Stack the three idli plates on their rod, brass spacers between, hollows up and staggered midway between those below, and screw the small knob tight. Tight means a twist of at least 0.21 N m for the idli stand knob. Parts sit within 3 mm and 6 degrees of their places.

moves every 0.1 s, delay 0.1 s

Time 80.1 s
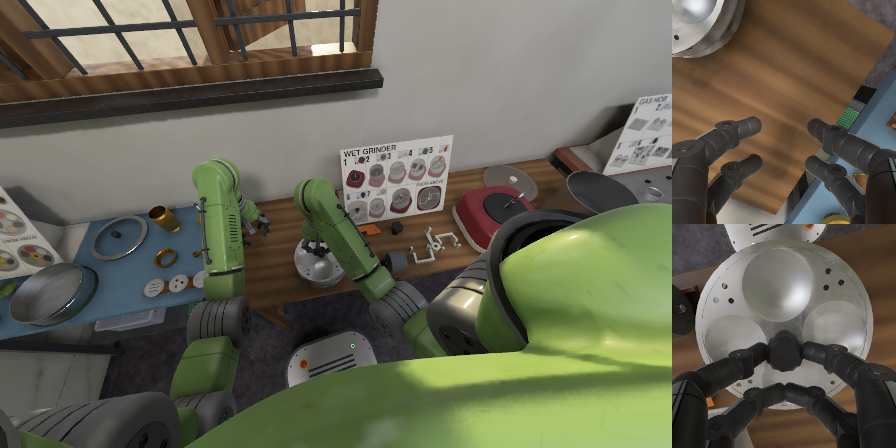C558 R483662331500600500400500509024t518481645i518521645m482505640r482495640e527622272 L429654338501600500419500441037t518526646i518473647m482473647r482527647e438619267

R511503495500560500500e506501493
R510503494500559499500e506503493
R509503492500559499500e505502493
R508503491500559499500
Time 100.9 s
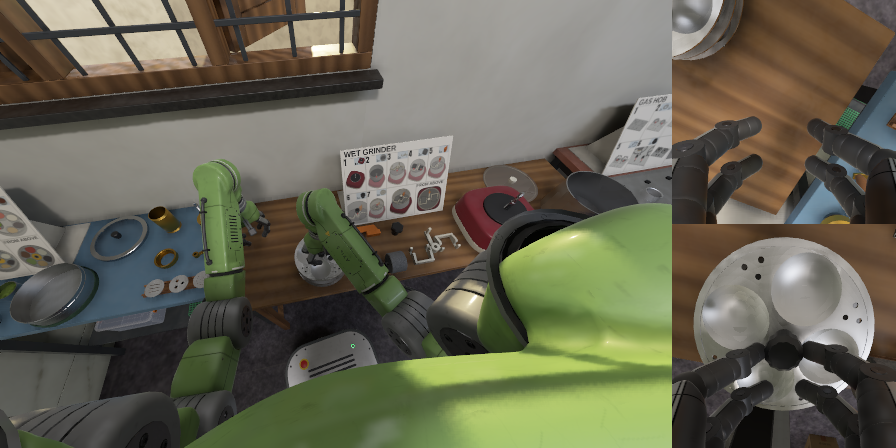C558 R484663323500600499591500541027t518479646i518522646m482512643r482487643e532616265 L429655337501600500419500441037t518526646i518473647m482473647r482527647e438620266

R500499499500503500500m500476485r500524485
R497503498500522500500t500532484i500458476m500475485r500525485
R493506498501544500500
R491506498500555500500i500457476
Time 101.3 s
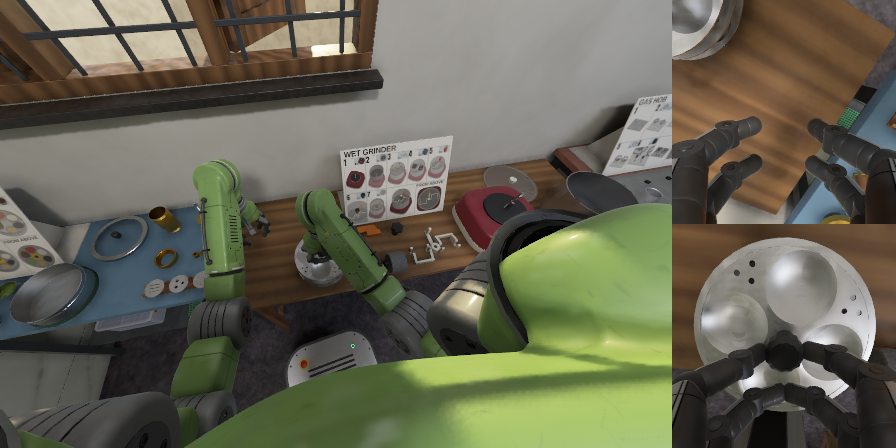C558 R482663323500600500599500512025t518481646i518521645m482505641r482495641e531618266 L429655338501600500419500441037t518526646i518473647m482473647r482527647e438620266

R491506500499558500500
R491505502499558500500
R492505503499558500500
R493505505499558500500
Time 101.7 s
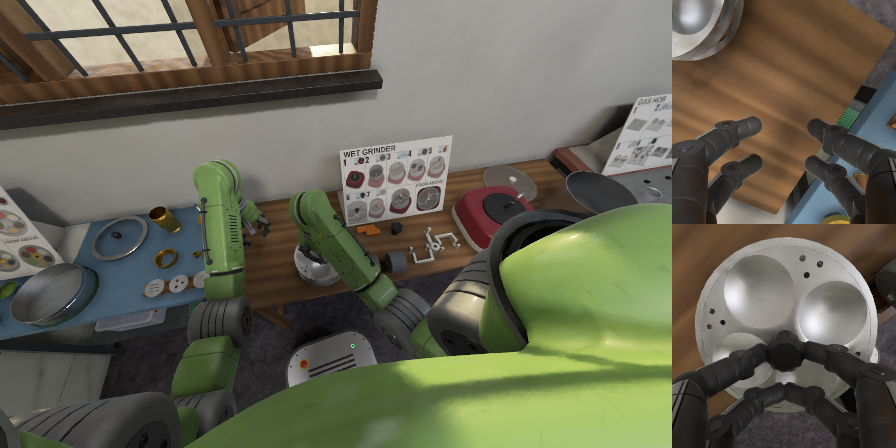C558 R479663324499600501583501444025t518481646i518522645m482505641r482495641e529622268 L428655338500600500419500441037t518526646i518473647m482473647r482527647e437620267

R494505506499558500500e493507508
R495505507499558500500e494503507
R497505508499557501500e495503507
R499505508499557501500e497503506
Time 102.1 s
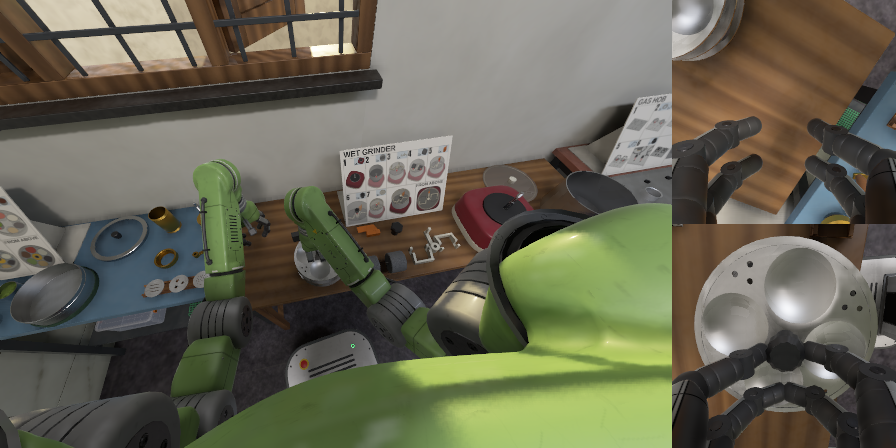C558 R477663328500600501506501400025t518481645i518522645m482505641r482495641e525624272 L428654338500600500419500441037t518526646i518473647m482473647r482527647e437620267

R501505508500558501500e498504505
R503505508500558500500e499504504
R505505507500558500500e500503503
R507505506500558500500e502502501
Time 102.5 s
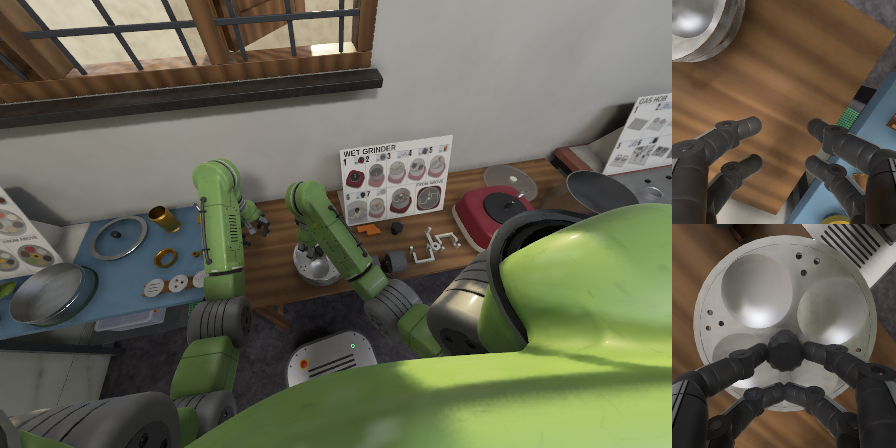C558 R478663331500600500439500421025t518481646i518522645m482505641r482495641e524624274 L428654338500600500419500441037t518526646i518473647m482473647r482527647e437619267

R507505505500554501500e503503500
R506505503500535500500e502504499
R503505501500515500500
hold
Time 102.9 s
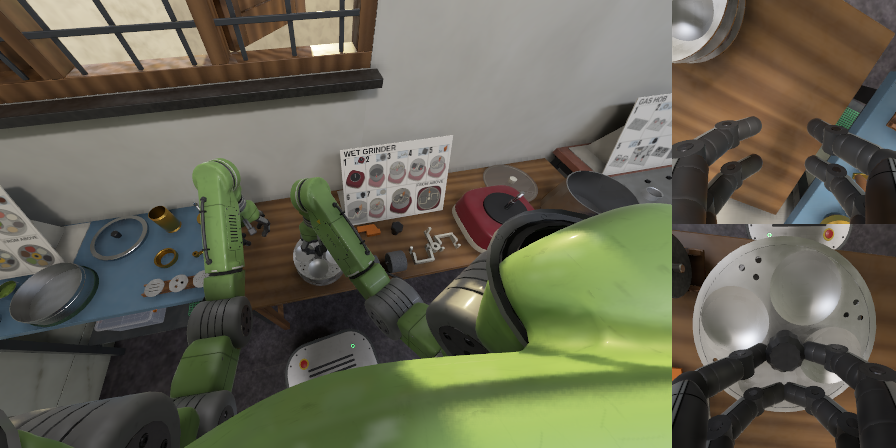C558 R480663333500600500405500470025t518481646i518522645m482505641r482495641e525623275 L428654338501600500419500441037t518526646i518473647m482473647r482527647e438619267

hold
R504505500501517500500
R506505500501532500500e503504497
R506505500500527499500
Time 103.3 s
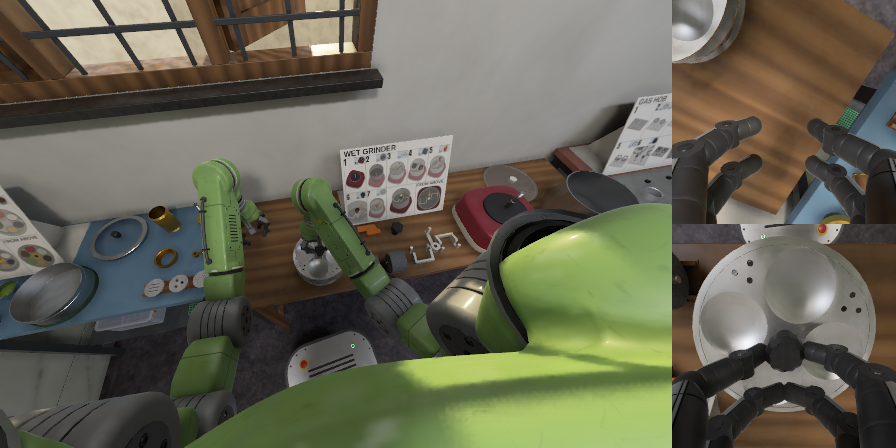C558 R480663333500600500401500485025t518481646i518521645m482505641r482495641e525624275 L428654338501600500419500441037t518526646i518473647m482473647r482527647e438619267

R503505500500512499500
Rt501529485i499457476m500475484r500525484
hold
R502505500501503500500
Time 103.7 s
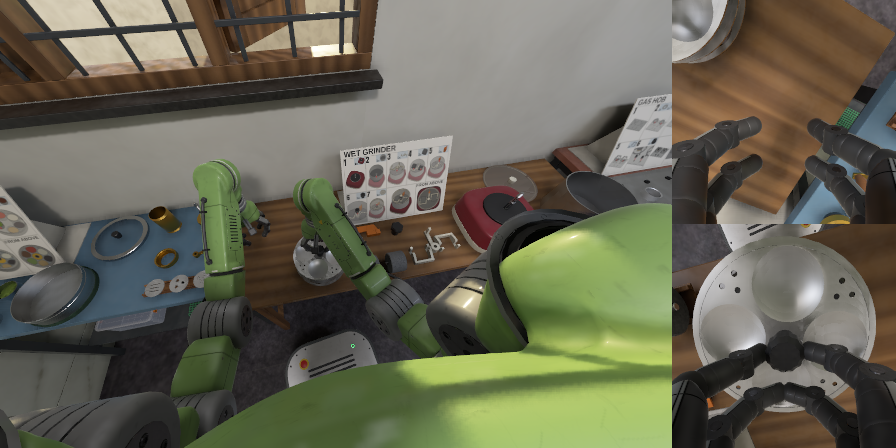C558 R481664333500600500400500502025t518481646i518521645m482505641r482495641e525624274 L428655338501600500419500441037t518526646i518473647m482473647r482527647e438620267

R505505499501518500500e503503496
R507505499500531500500e504503496
R506505499500525499500e503502497
Re502503498
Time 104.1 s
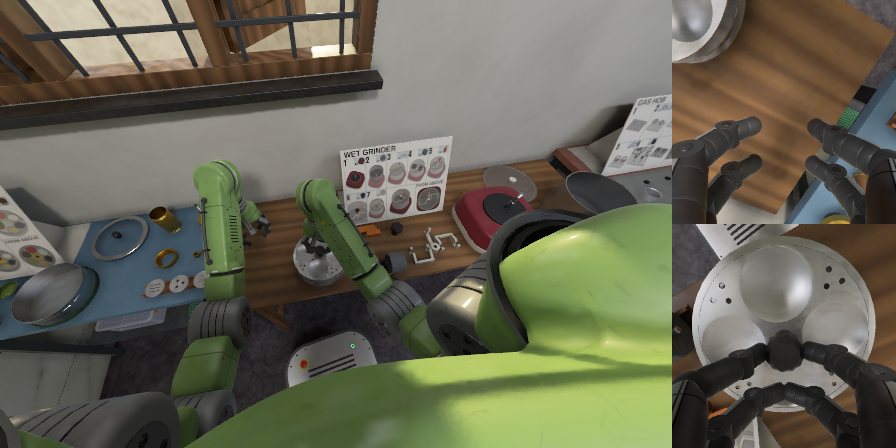C558 R483664333499600500404499528025t518481645i518521645m482505641r482495641e526625274 L429655338501600500419500441037t518526646i518473647m482473647r482527647e438620267

R502505499501503499500
hold
hold
R505505498500518499500i499456476e503501497
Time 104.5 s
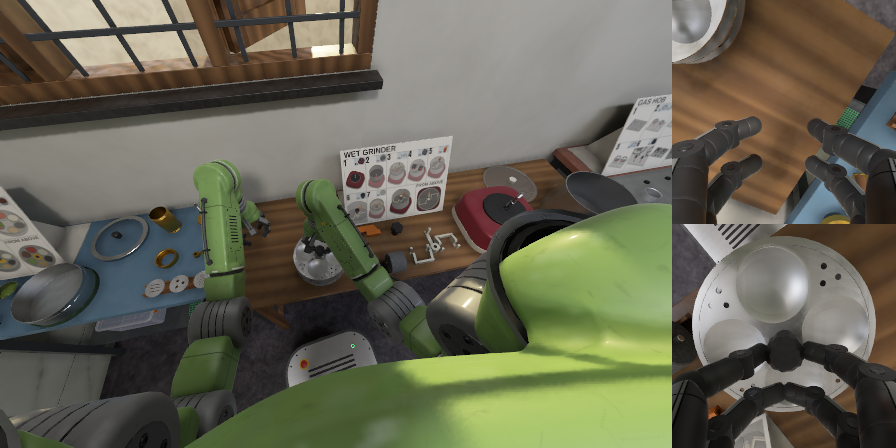C558 R483664333500600501405500532025t518481645i518521645m482505641r482495641e526625273 L429655338501600500419500441037t518526646i518473647m482473647r482527647e438620267

R507505497500533499500i499456476e504503495
R506506497500527500500i499456476e503504496
R504505498500512500500i499457476e502504498
Ri499456476e501503499
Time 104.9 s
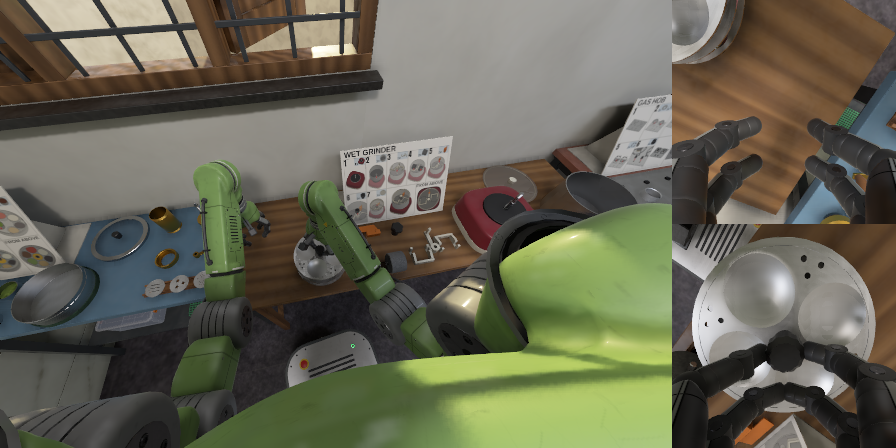C558 R484664332499600500419499559025t517481645i518521645m482505641r482495641e527625272 L429655338501600500419500441037t518526646i518473647m482473647r482527647e438620267

Ri499457476
R502505498500503499500i499456476
R503505497500512499500i499456475e502499497 Le500501500
R504505496500520499500i499457476e503500496
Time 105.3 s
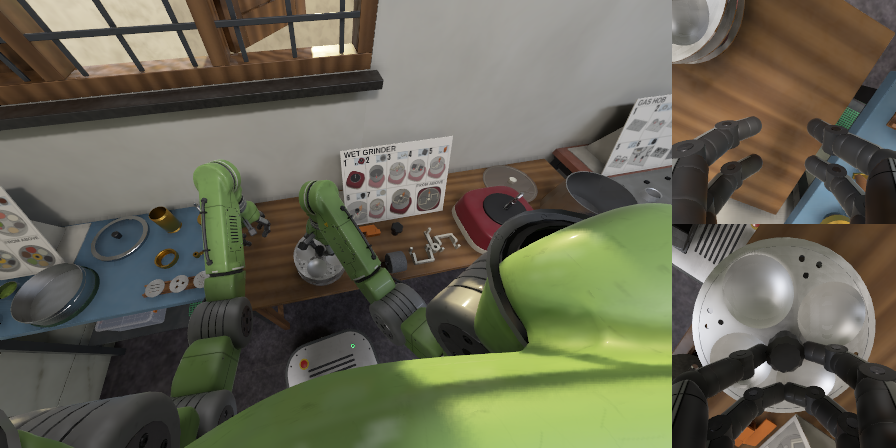C558 R484664332499600500423499564024t517481645i518521645m482505641r482495641e528625272 L429655338501600500419500441037t518526646i518473647m482473647r482527647e438620267

R504505497500516499500i498456475
Ri498456475
Ri498457476
Ri498457476
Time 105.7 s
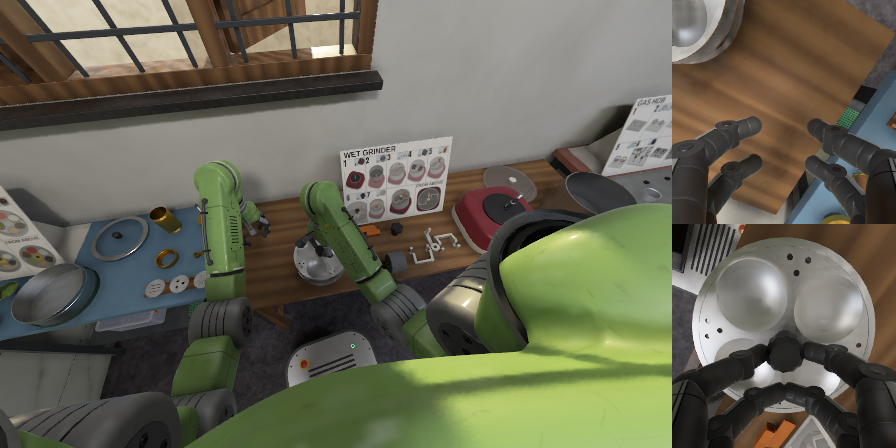C558 R485664331499600500433499574025t517481645i518521645m482505641r482495641e528625271 L429655338501600500419500441037t518526646i518473647m482473647r482527647e438621267

R502505498500503499500i498456475
R503505497500512499500i498456475
R504505495500520499500i498456475
R503505496500516499500i498456475
Rt502529486i498457476
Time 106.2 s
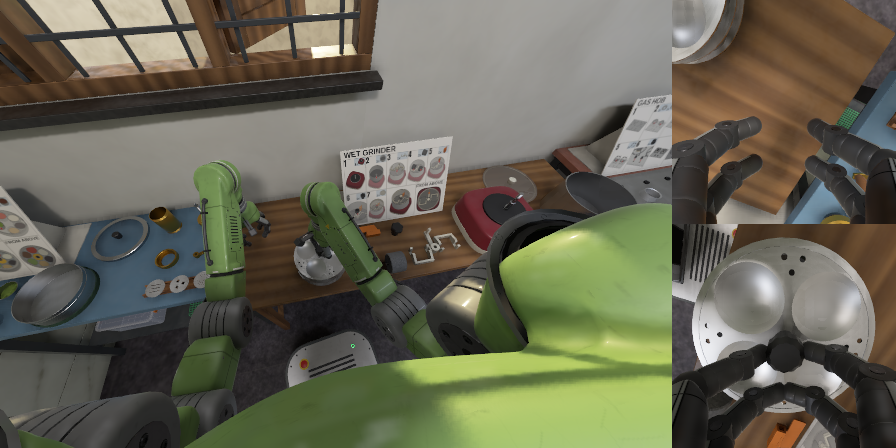C558 R485664331499600501443499582024t517481645i518521645m482505641r482495641e528626271 L429655338501600500419500441037t518526646i518473647m482473647r482527647e438621267

Ri498456475
Ri498456475
Ri498456475
R502502498499500499500i498456475
R501498499499498499500i497456475
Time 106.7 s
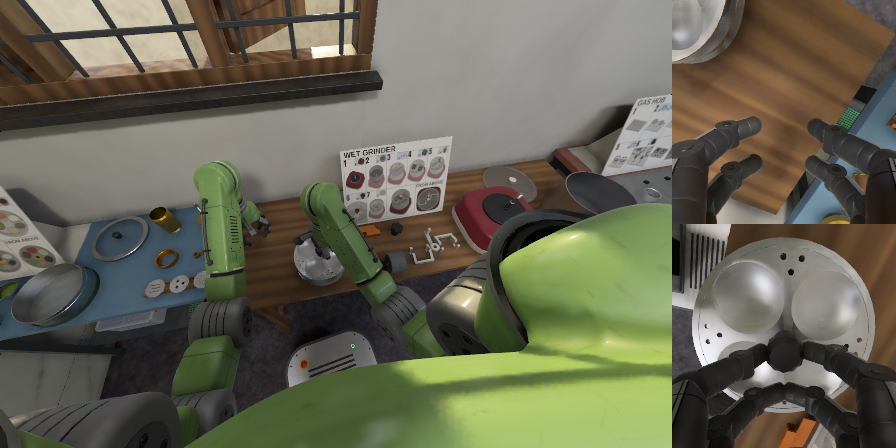C558 R485664330499600501447499585024t517481645i518521645m482505641r482495641e528626271 L428655338501600500419500441037t518526646i518473647m482473647r482527647e438621267

R500498500500492499500i497456475
R499498501501486499500i497456475
R499498501501483500500t500530485i497457475
R499499501500482500500i497456475
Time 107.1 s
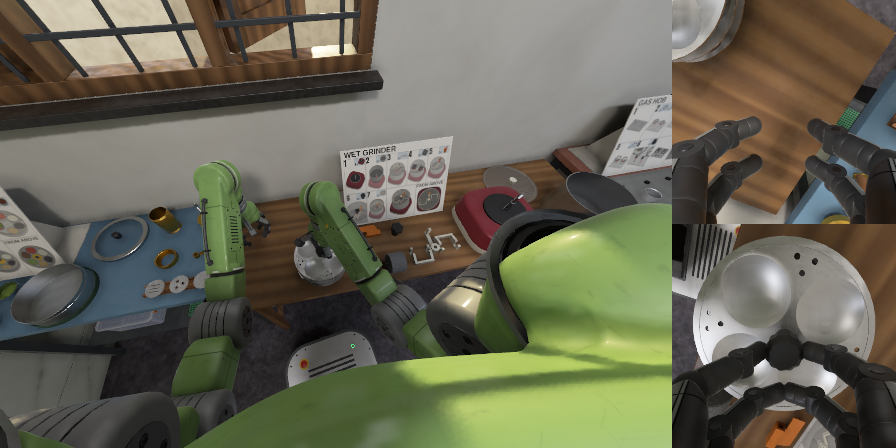C558 R485664330501600500436500577025t519480646i518521646m482505641r482495641e528625271 L429655337501600500419500441037t518526646i518473647m482473647r482527647e438621266

R498499501500481500500i498456475
R498499501500482500500i498456475
R499499500500489500500i498456475
Ri498456475
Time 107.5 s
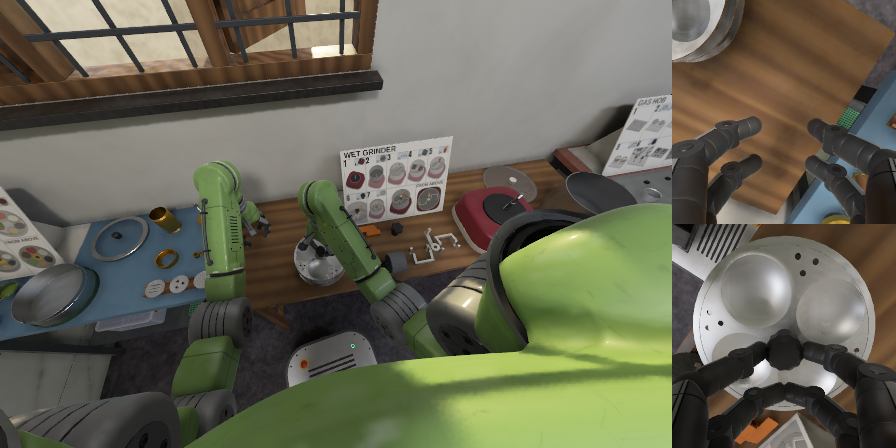C558 R484664331501600500419500559025t519480646i518521646m482505641r482495641e527624271 L429655337501600500419500441037t518526646i518473647m482473647r482527647e438621266

R500499499i498456475
Ri498456475
Rt500523490i498465484m500480489r500520489
Rt500508497i499487496m500493497r500507497
Rt500499500i500500501m500501500r500499500
Rt500499500i500501500
Rt500499500i500501500m500501500r500499500
Rt500499500i500502500m500501500r500499500
Rt500495499i500505499m500508501r500492501
Rt499489500i500512500m500520504r500481504
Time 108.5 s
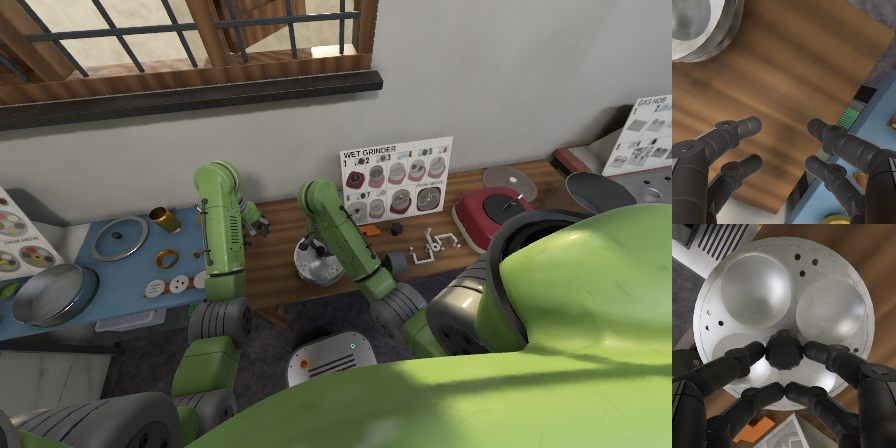C558 R484664331501600500419500558032t519477646i518525647m482508642r482492642e527624271 L429655337501600500419500441037t518526646i518473647m482473647r482527647e438621266

Ri500510500m500521504r500479504
Rt500495500i500505500m500516503r500484503
Rt500499500i500500501m500509501r500491501
Ri500499500
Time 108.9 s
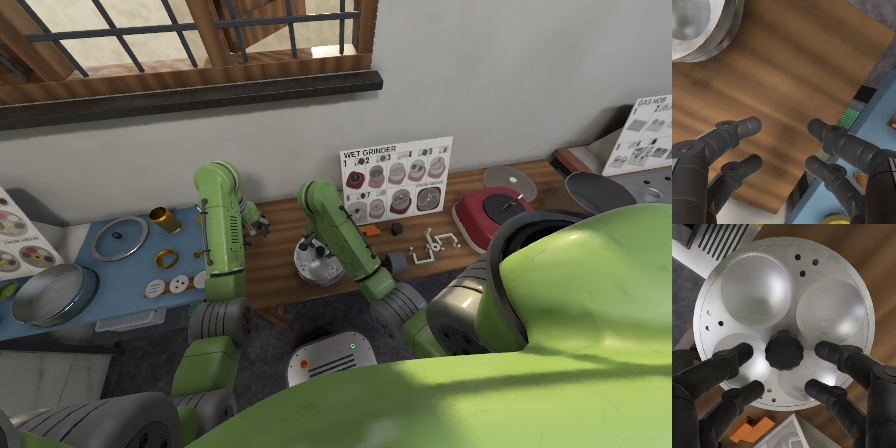C558 R484664331501600500419500558051t518467646i518534646m482528646r482472646e527624271 L429655337501600500419500441037t518526646i518473647m482473647r482527647e438621266

Rm500503500r500497500
hold
R500497499
R500487499
R503476500500498500500
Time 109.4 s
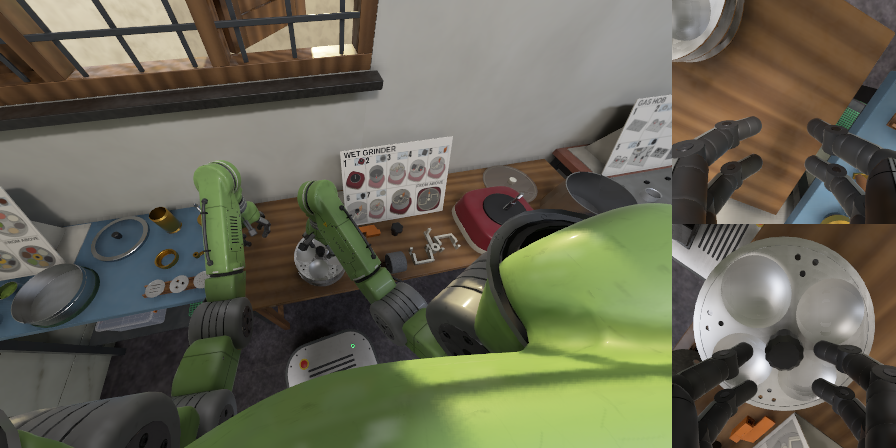C558 R484663331501600500419500558050t519467646i518533646m482533646r482467646e527624272 L429655337501600500419500441037t518526646i518473647m482473647r482527647e438621266

R513473505500489500500
R526478510500479500500
R539488517500467500500
R548498521500460500500
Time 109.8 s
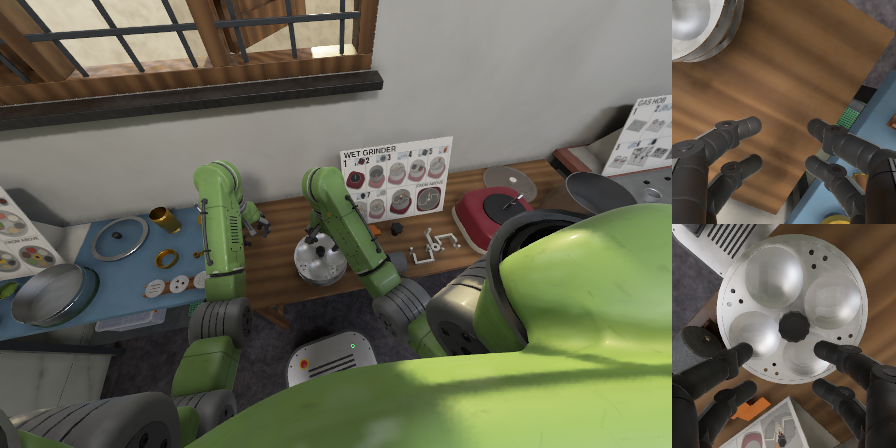C558 R490654334500600500411500545050t518467646i518533646m482533646r482467646e529617272 L429655337501600500419500441037t518526646i518473647m482473647r482527647e438621266

R553503523500456500500e509496502
R554504524500455499500e508498506
R553503524501455499500e507500509
R551503523501457499500
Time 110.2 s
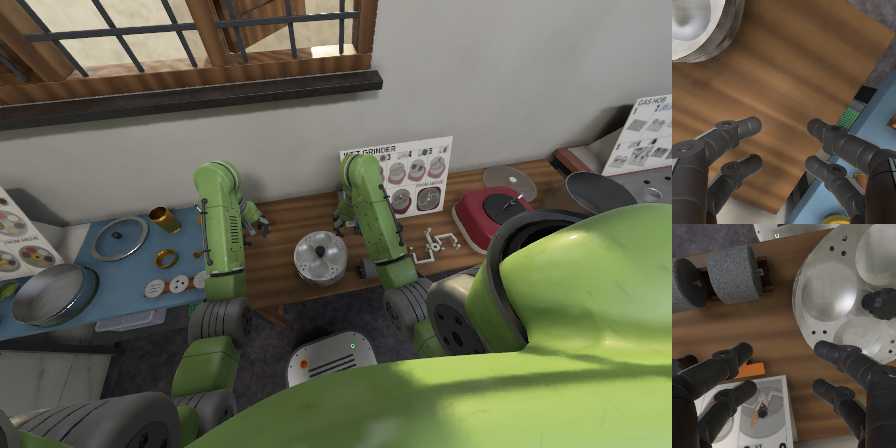C558 R510654343499600500401499487050t518467646i518533646m482533646r482467646e532614272 L429655337501600500419500441037t518526646i518473647m482473647r482527647e438621266

R543502518501464499500e506500512
R533501514501472499500
R518501507501484499500
R507500502
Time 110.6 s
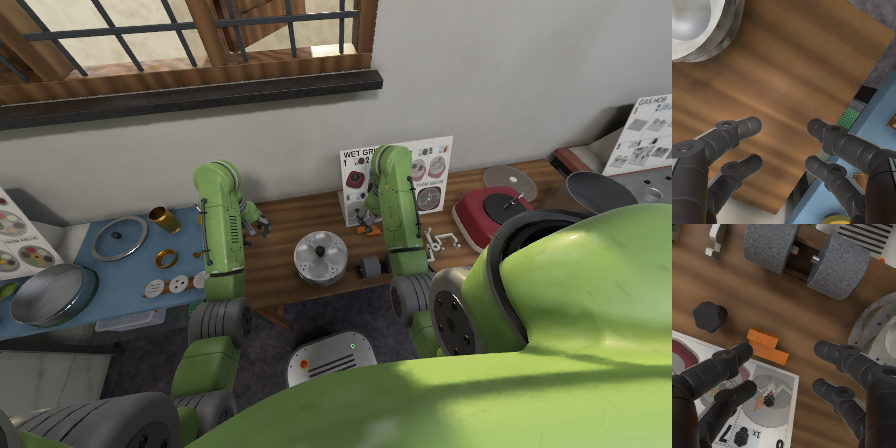C558 R528655351499600500420499439050t518467646i518533646m482533646r482467646e535613276 L428655337501600500419500441037t518526646i518473647m482473647r482527647e438620266

hold
hold
R499499499
hold
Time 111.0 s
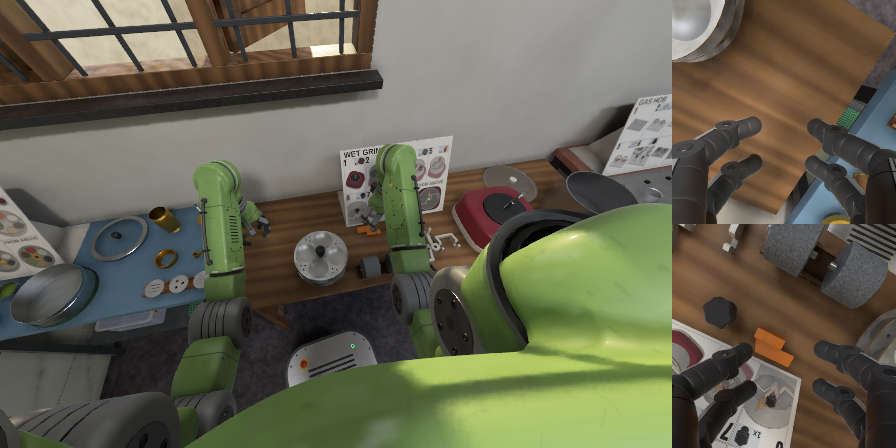C558 R530655351500600501424500435050t518467646i518533646m482533646r482467646e535613277 L429655337500600500419500441037t518526646i518473647m482473647r482527647e438620266

hold
R499499499
hold
hold
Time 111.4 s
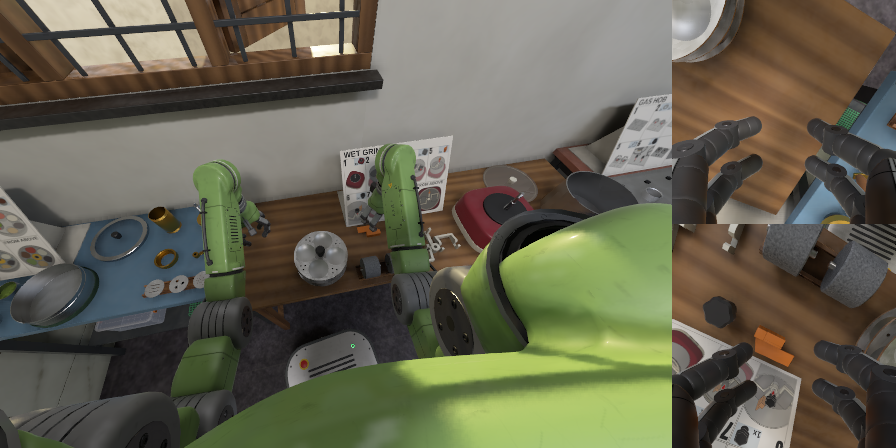C558 R529655352500600501424500435050t518467646i518533646m482533646r482467646e535613277 L429655337500600500419500441037t518526646i518473647m482473647r482527647e438620266

hold
hold
hold
hold
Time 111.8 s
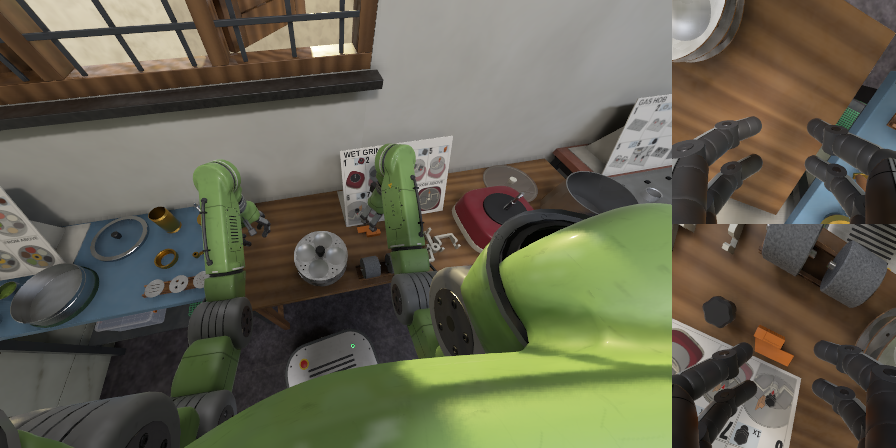C558 R529655352500600501424500435050t518467646i518533646m482533646r482467646e535613277 L429655337500600500419500441037t518526646i518473647m482473647r482527647e438620266

hold
hold
hold
hold
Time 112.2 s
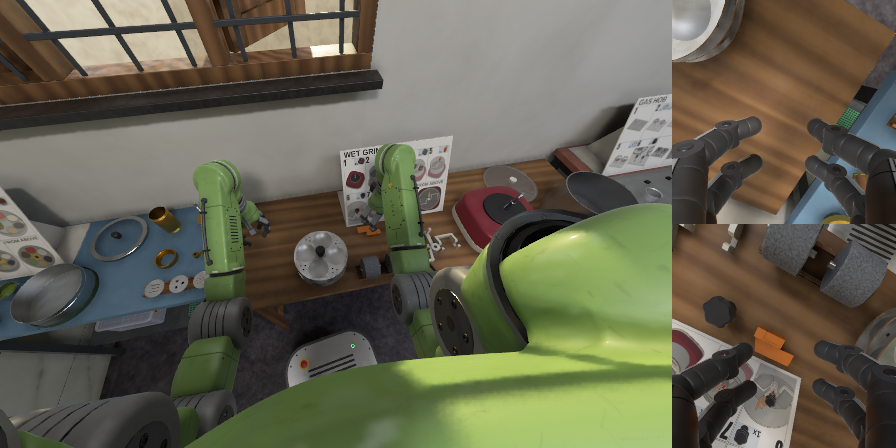C558 R529655352500600501424500435050t518467646i518533646m482533646r482467646e535613277 L429655337500600500419500441037t518526646i518473647m482473647r482527647e438620266

done
